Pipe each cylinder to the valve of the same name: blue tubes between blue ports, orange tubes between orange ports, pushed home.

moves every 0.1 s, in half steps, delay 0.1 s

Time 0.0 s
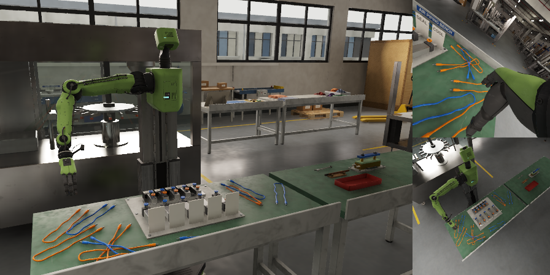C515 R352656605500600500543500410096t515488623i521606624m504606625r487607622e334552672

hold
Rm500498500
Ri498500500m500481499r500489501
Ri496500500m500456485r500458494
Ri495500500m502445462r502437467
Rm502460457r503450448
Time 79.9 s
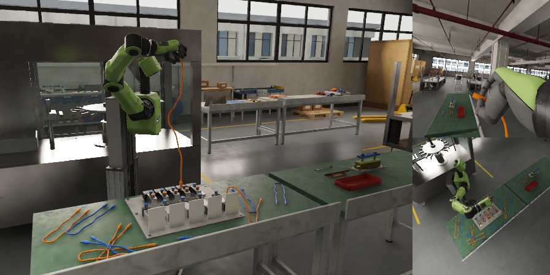C515 R479513612553565555581442491000t518535607i519555609m507545562r490544555e398536633

R559550491504504500500
R572566491505506498500
R577574489506508496500
R576576488506510496500t503517490i503484489
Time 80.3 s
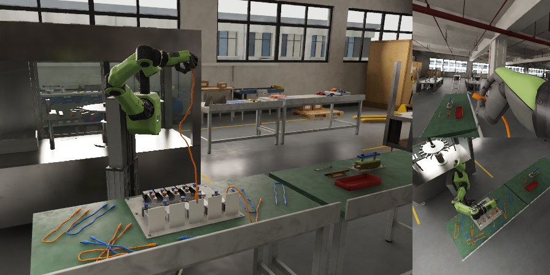C515 R494526609555562556580441486000t518535607i519555609m507545562r490544555e402543628

R571574488507512494500t503519487i504482486
R566574490508514492500t504522485i505479484
R561574490506516492500t504525483i506477481
R558574489505518489500t503527481i506475479
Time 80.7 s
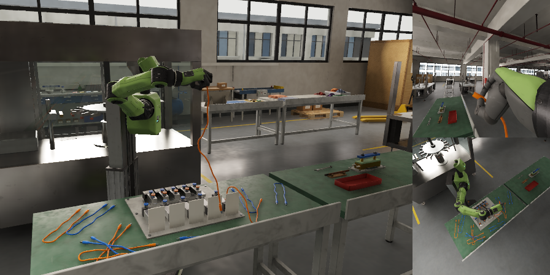C515 R508541607562557554576439477000t519536606i519555609m507545562r490544555e404550625

R553572489506522487500t503529478i507474476
R547568488508524488500t503527479i507475478
R541562487508524486500t503525482i506476480
R535556489507526485500t502522485i505478483
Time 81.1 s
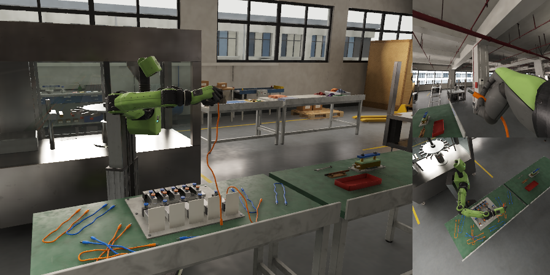C515 R521558604576547545564434461000t519536606i519555609m507545562r490544555e405567619

R533552490505528485500t501518489i504482487m500500499
R528550491507530485500t502520487i505480485
R526542490508530486500t502523484i505478482
R523540493508530486500t503525482i506476480m500500501
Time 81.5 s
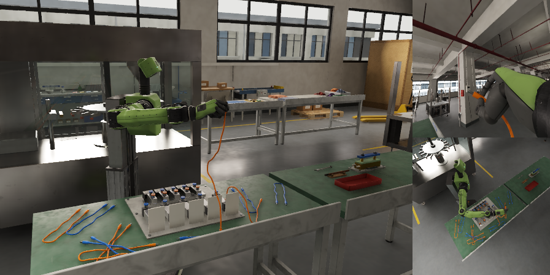C515 R529569601589536529546430445000t519536607i519555609m507545562r490544555e406584618

R520534494508532488500t502522485i505479483m500501500
R518530495509534491500t501518489i504482487m500501499r500500499
R517524497510532493500t501514492i503485490m500500499
R520520500509532495500t501516491i504484489m500499500
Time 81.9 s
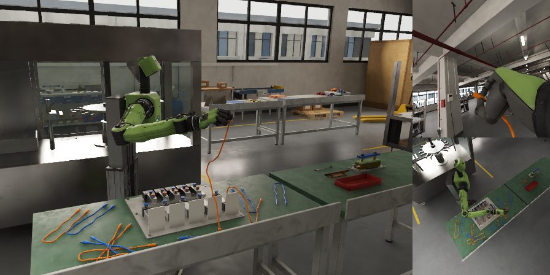C515 R533575598595528512528431433000t519536607i519555609m507546562r490544555e410599619

R524516504510530498500t501519488i504481486m500499501r500500501
R528512510510528502500t502522485i505479483
R533508515510524507500t503524483i506477481
R537504521509520510500t503526480i506475478
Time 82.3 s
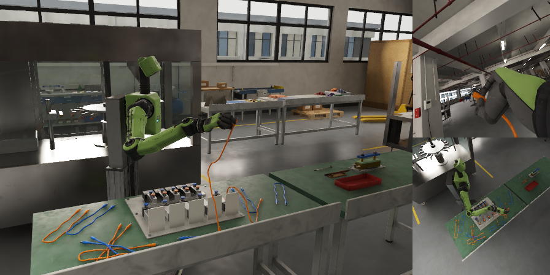C515 R538579598596526492511436424000t519536607i519555609m507545562r490544555e423617626

R541498527506516516500t503529477i507473475
R543492530504512520500t502525481i506476479
R545488536503506523500t502521485i505478483m500501499r500500499
R546484540500502524500t501517489i504482487m500501498r500501498
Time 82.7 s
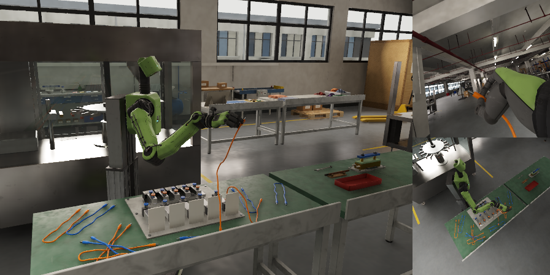C515 R548579604590540482509442419000t519536606i519555609m507545562r490544555e450625639

R547478543495496526500t501518488i504481486m500500499r500500499
R547474543492494527500t502521486i505479484m500500501
R545472542490490528500t503524483i506477481r500499501
R543470541488488527500t503526480i506475478
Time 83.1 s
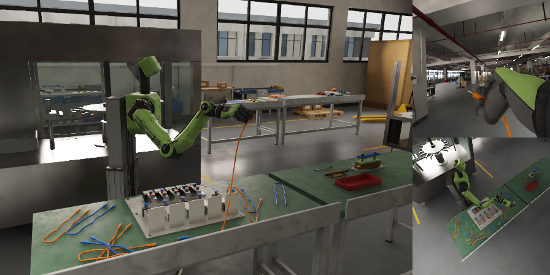C515 R558575613581557483524443421000t519536606i519555609m507546561r490544554e468619650

R539468539484486526500t503528478i507473476
R538466539481484527500m500499501
R536466538480484526500i507473475
R530466535479484521500
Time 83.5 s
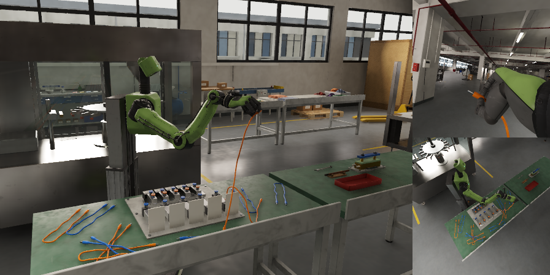C515 R566569622569570484544441432000t519536606i519556609m507545562r490543555e480608658

R518480523485490513500
hold
hold
R499500497500500500500
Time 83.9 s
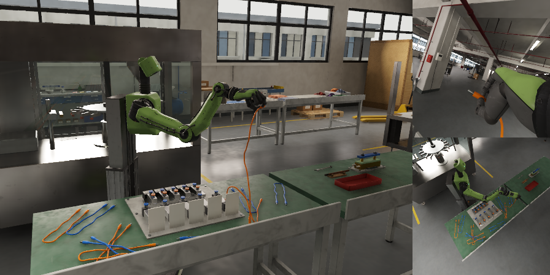C515 R570566626564574482553440441000t519537606i519556609m507545563r490543555e483604660

hold
R501498503
hold
hold
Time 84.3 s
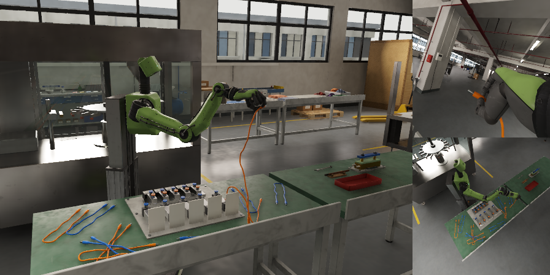C515 R570566626564575482553440441000t519537606i519556609m507545563r490543555e483604660

R511486514490492509500
R523472528478484519500
R528466536475482522500
R528468536474480519500
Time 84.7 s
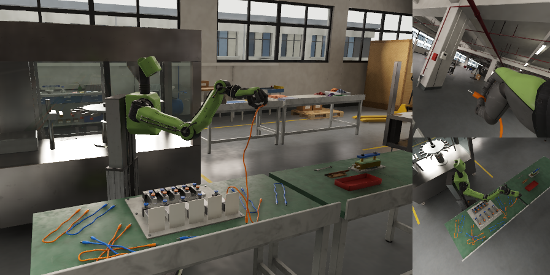C515 R572563628560577480561439449000t519537606i519556609m507545563r490543555e485599663

R523468532472480518500
R522468529473480516500
R521470531471480516500
R521472531472480514500
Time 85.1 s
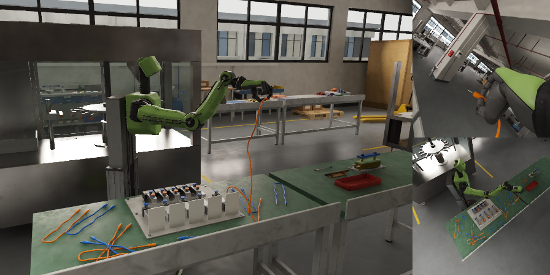C515 R577556635552581472576441471000t519537606i519556609m507545563r490543555e490588668

R520472533472482514500
R519472530470482513500
R519472530469480510500
R517474530469482510500
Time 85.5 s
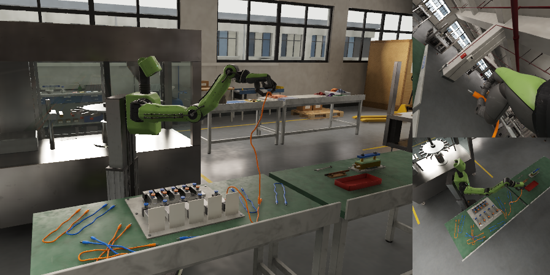C515 R582550642548579462584446495000t519537606i519556609m507545563r490543555e492579673

R517474531469482510500t502525482i506475478m500501499
R517474531469482510500t501521486i505478483m500501498r500501499
R517474531467482510500t500517489i504481486
R515476531468482508500t500513492i503485489
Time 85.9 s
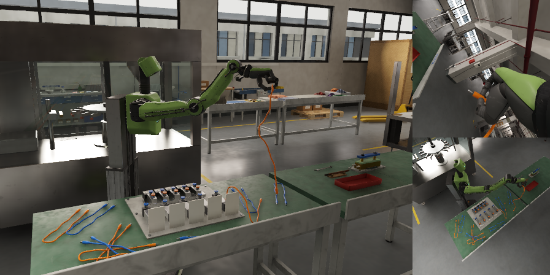C515 R586544648548572450587457522000t518536606i519555609m507546561r490544555e492568679

R515476531468482508500
R515478531468482508500
R517482530469484506500m500500501r500500501
R519490530472484505500
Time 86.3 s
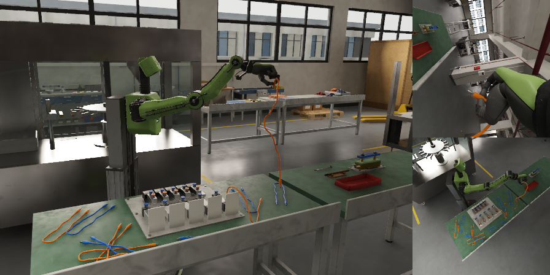C515 R590538654552561440585470543000t518535606i519555609m507546561r490544554e492561683

R520500529473486506500
R520510529478488505500
R523522528482490505500
R526530525486490502500
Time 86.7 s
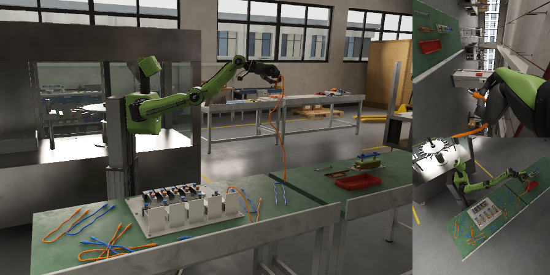C515 R594539660556552435581483556000t518535606i519555609m507546562r490544555e492559687

R527542523490492502500
R527554523496494505500
R528562521
R527572519504498502500
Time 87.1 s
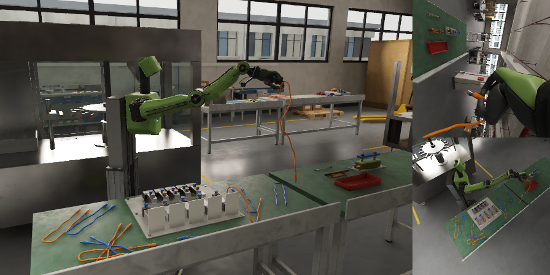C515 R600549665558549435579489561000t518535606i519555609m507546562r490544555e494564689

R528582517509500504500
R526586516512502503500
R519588515514502502500
R516588514514504502500
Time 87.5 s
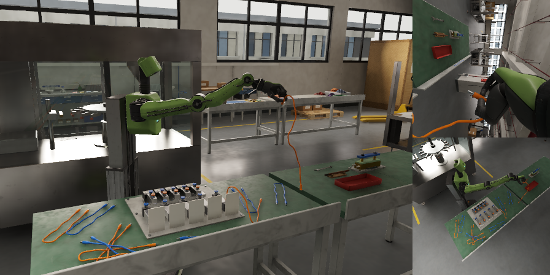C515 R606567669556555438579486560000t518535606i519555609m507546562r490544555e496573691

R513578510514504502500
R509570509513504501500
R508562508511504500500
R505554509510504502500
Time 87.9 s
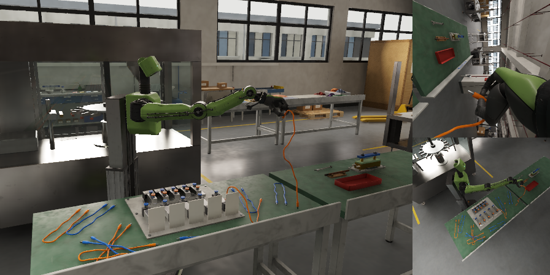C515 R609585671554562443581481555000t518535606i519555609m507546562r490544555e496582691

R503544508508502501500
R501538507506502501500
R500528504506502501500
R501520503
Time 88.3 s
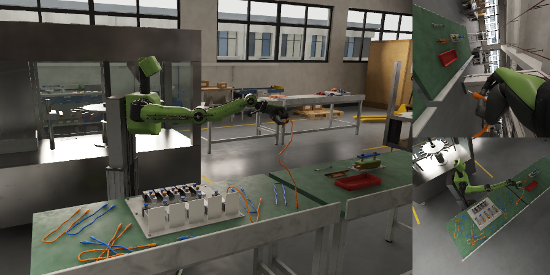C515 R609594672552566445582479553000t518535606i519555609m507546562r490544555e496586692

R501512503502500501500
R499508502
hold
R500500500
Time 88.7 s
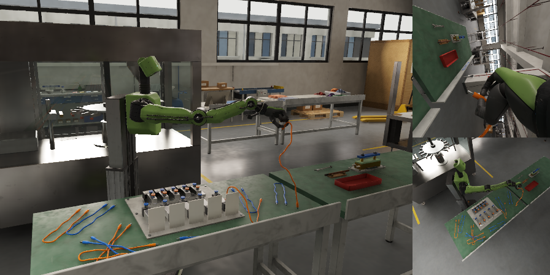C515 R610597673551567446583478552000t518535606i519555609m507546562r490544555e496588692

hold
hold
hold
hold
hold
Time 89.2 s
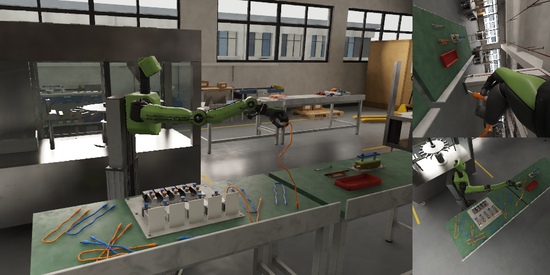C515 R610597673551567446583478552000t518535606i519555609m507546562r490544555e496588692

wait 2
R491510485504504500500
R484524467510510498500
R472538450512514497500
R463544440514518498500
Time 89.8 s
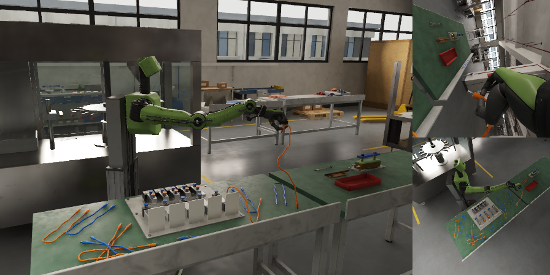C515 R606602667549570447586474545000t518535606i519555609m507546562r490544555e495597689

R454548440515518496500
R446546443514518493500t502514492m500499501
R439548446512518492500t502516492i503484488
R435548449508516492500t503519489i504481485
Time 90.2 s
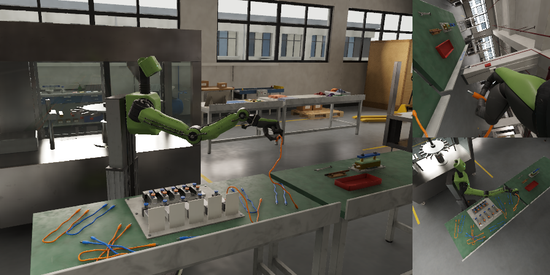C515 R596611656545573448589467531000t518535606i519555609m507545562r490544555e490611684

R430550456506514492500t503522487i505479483
R424550459505514489500t503524484i505477480
R419550466502512490500t503527482i506475478
R415548471500510491500t504529479i507473475
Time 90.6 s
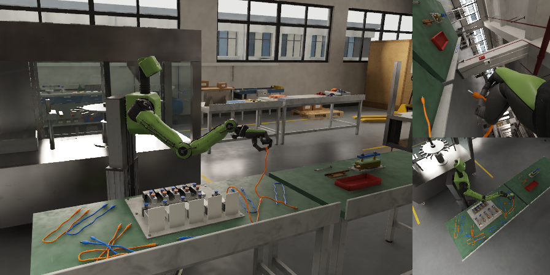C515 R578624646545572447589459519000t518536606i519555608m507545563r490544555e474636677

R411546473496506489500
R409544477491504490500
R408544481487500490500
R407542483482496492500
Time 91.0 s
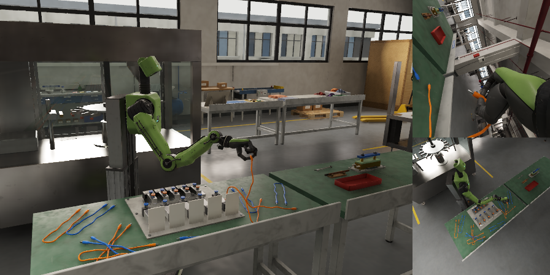C515 R558634642549565441586452519000t519537606i519556609m507545563r490544555e452651670

R407542487478492495500
R408544490475490498500
R415544490472486503500
R423542492469484506500
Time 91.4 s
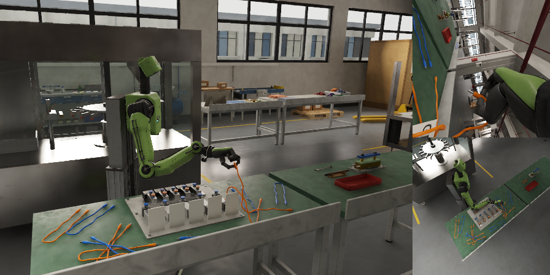C515 R538643639555552435583456535000t519537606i519556609m507545563r490544555e424655659

R433542494470482508500t503526480i507474476
R441542495472482509500t502523484i506476480m500501499r500500499
R447540496474480510500t501519488i505479484m500501498
R450540495473480512500t501515492i504483488
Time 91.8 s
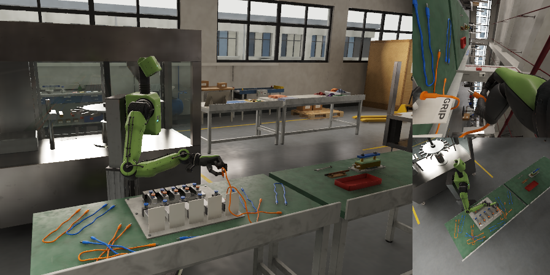C515 R526650638561542433579469552000t519536607i519555609m507545562r490544555e409651651

R454540495473478512500t500513493i503484489
R459540495475476511500m500500501r500500501
R462540492476476509500
R467540485477476507500
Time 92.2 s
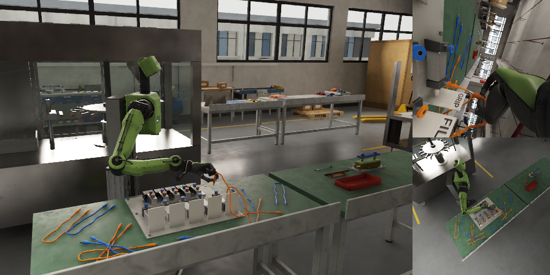C515 R516660637570534437569490572000t518536607i520555609m507546562r490544555e394639641

R475540478479478502500
R483540470482480496500
R492534468486486492500
R500524470494492489500
